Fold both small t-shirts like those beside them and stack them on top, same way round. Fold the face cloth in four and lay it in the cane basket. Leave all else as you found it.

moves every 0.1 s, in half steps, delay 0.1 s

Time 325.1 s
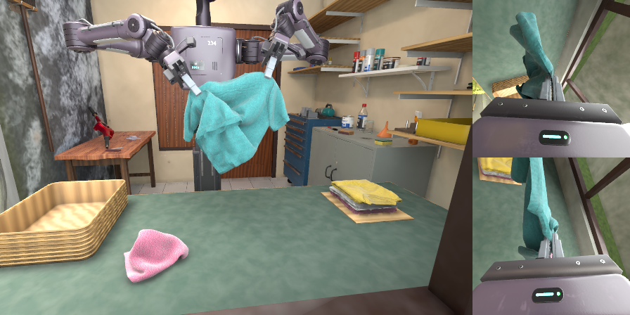C516 R476508437566567465496457410003e360460491 L525494445471578444522449417003e591461537

R512530508511490476500 L494494505503502503500
R514530509512490478500 L494494508
R514528506511492479500 L493492507503500500500
R514530506511492479500e509526498 L494492505504500502500
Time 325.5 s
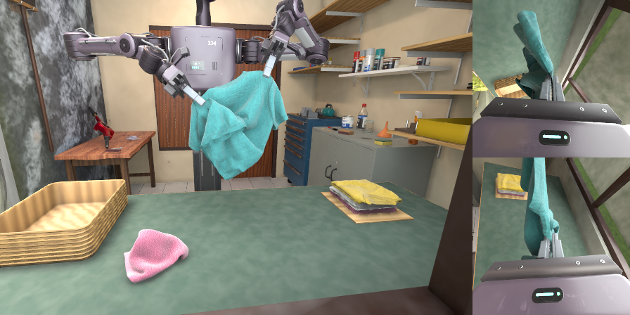C516 R479515438578558475496465406003e359466492 L524493445469578446522451416003e591460536

R517530506512490478500e512524495 L494492505503502503500
R518530508512490478500 L494494505503502503500
R521528508514492479500 L495496507
R522528507512492481500 L494494505503502500500e498488491
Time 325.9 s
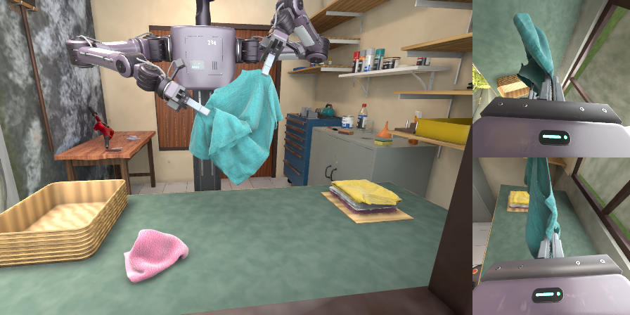C516 R483522439588546486498475403003e361472492 L523492446467579448523454414003e591460535

R524528508511490479500 L494494508504502502500
R524528508512490478500 L493492507
R527528508514490479500 L494494505501500501500
R528528510512490481500 L495496507503502503500
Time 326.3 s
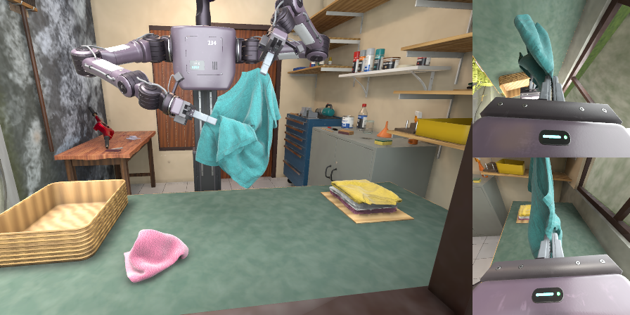C516 R488529440595532497502484401003e367481490 L522491447466580450522455413003e590458535

R525524510512492484500 L495496507
R522520507511494485500 L497496506501500501500
R517516506508496488500 L497494506501500501500
R511512506506496492537 L496496504
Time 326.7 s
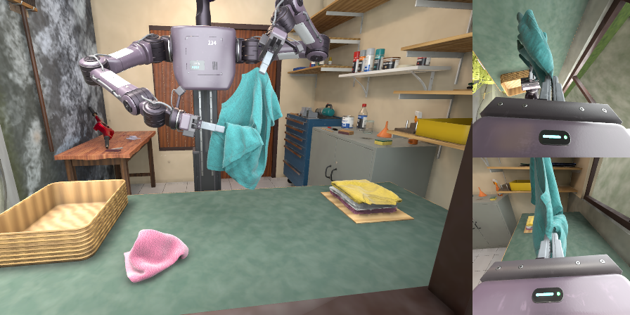C516 R494534441598520505507492401003e374488489 L521490447464580452522457412003e590458535

hold
hold
hold
hold
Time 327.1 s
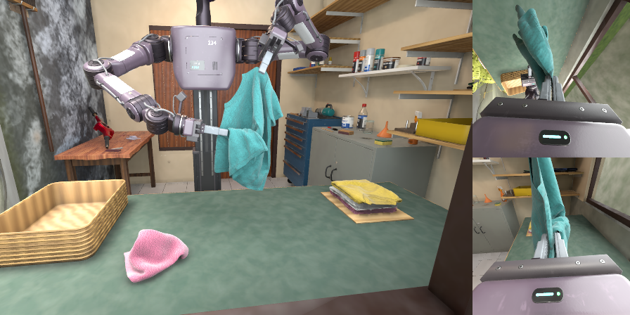C516 R495535441598517507508494400028e375489488 L521490447464580452522458412003e590458534

hold
hold
hold
hold
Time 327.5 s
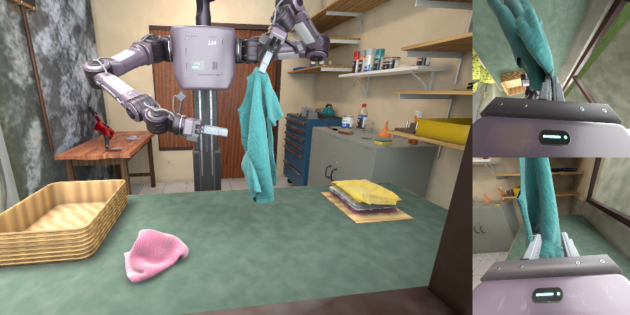C516 R495535441598517506508494400040e375489488 L521490447464580452522458412003e590458534

hold
hold
hold
R497498503
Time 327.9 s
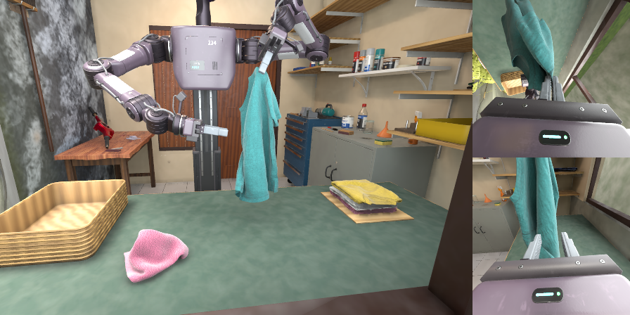C516 R495535441598517506508494400040e375489488 L521490447464580452522458412003e590458534

R491498502
R486496502
R477496502
R470494500
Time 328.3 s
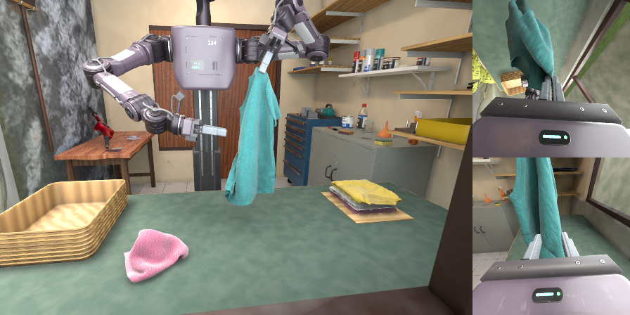C516 R493535441598517507508494400040e373488489 L521490447464580452522458412003e590458534

R463494498
R459492499
R457492501
R460492501
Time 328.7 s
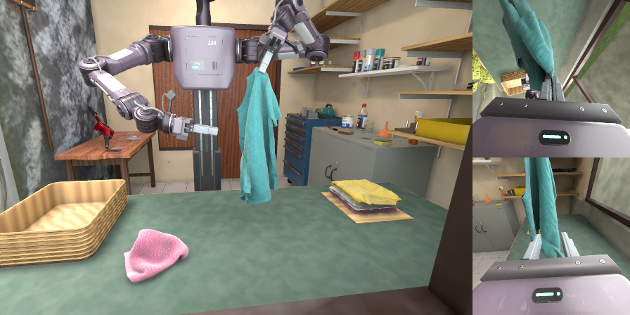C516 R484534440598517506508494400040e368486491 L521490447464580452522458412003e590458534

R465494500
R467496500
R476496500
R483496502
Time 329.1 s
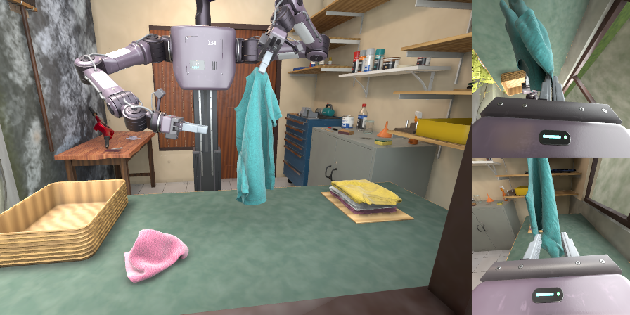C516 R478533440598517506507494400040e364484493 L521490447464580452522458412003e590458534

hold
R497498503
hold
hold
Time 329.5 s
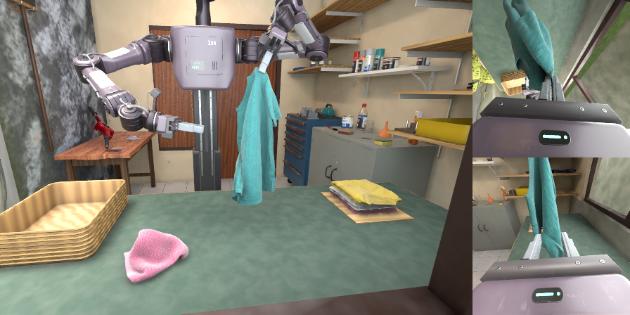C516 R476532440598517507508494400040e364484494 L521490447464580452522458412003e590458534

hold
hold
hold
hold
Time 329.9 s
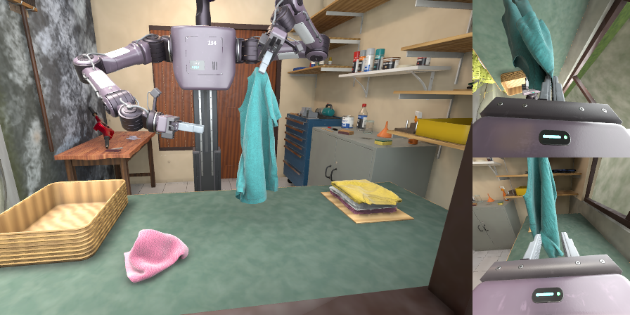C516 R476533440598517506508494400040e364484494 L521490447464580452522458412003e590458534

hold
R501498501
hold
R500498503
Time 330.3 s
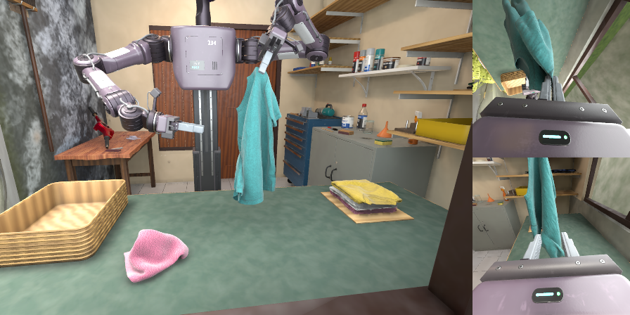C516 R477532440598517507508494400040e364484494 L521490447464580452522458412003e590458534

hold
hold
hold
hold
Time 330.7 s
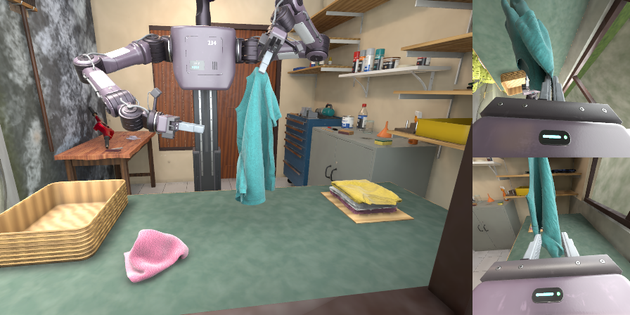C516 R477532440598517506508494400040e364484494 L521490447464580452522458412003e590458534

hold
hold
hold
hold
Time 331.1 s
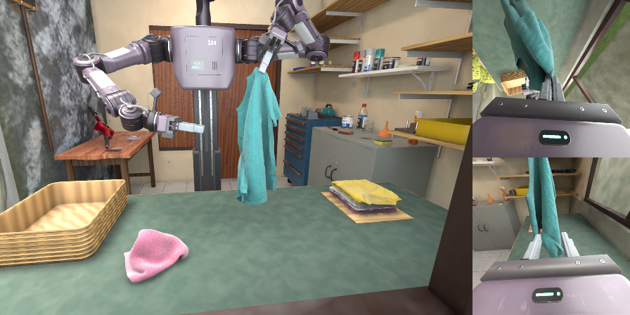C516 R477532440598517506508494400040e364484494 L521490447464580452522458412003e590458534

hold
hold
hold
hold
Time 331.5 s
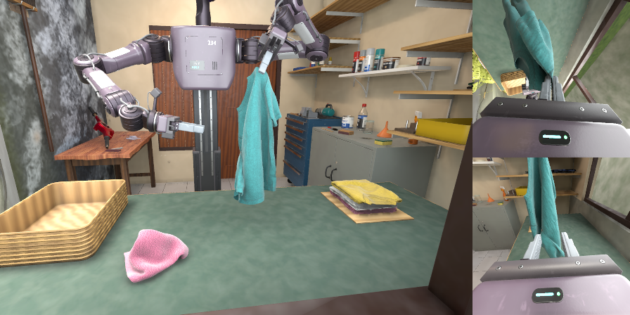C516 R477532440598517506508494400040e364484494 L521490447464580452522458412003e590458534

hold
hold
hold
R502500509500502500500
R508502515500506497500
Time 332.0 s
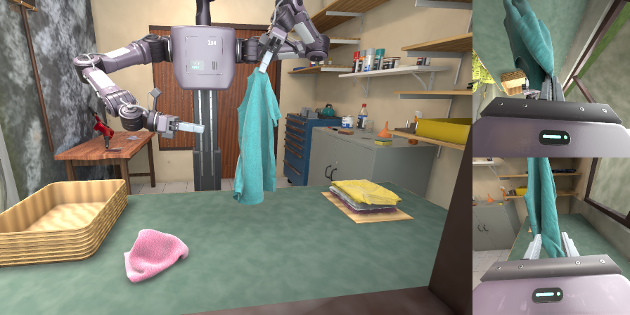C516 R477532440598517506507494400040e364484494 L521490447464580452522458412003e590458534

R512504522502512496500
R517504528503516494497
R521506535503518492500
R522506536505518490500
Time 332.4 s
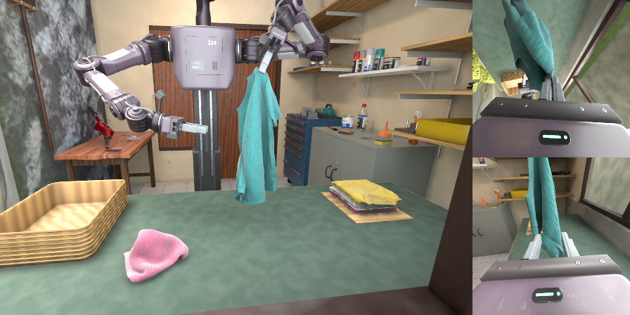C516 R481534446599513496496496400040e361488499 L521490447464580452522458412003e590458534

R524508538503520489500 L500498503
R525508537503520489500
R525508537505518487500
R524506538503518486500
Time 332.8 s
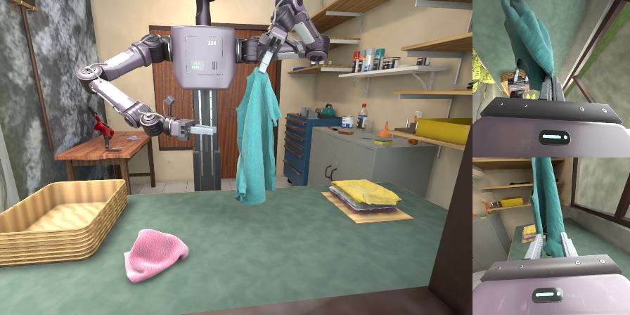C516 R486536452598506483483499401037e361495504 L521490447464580452522458412003e590458534

R525506539504518483500
R524508538504516483497
R521506535502514485500
R517506531503512486500
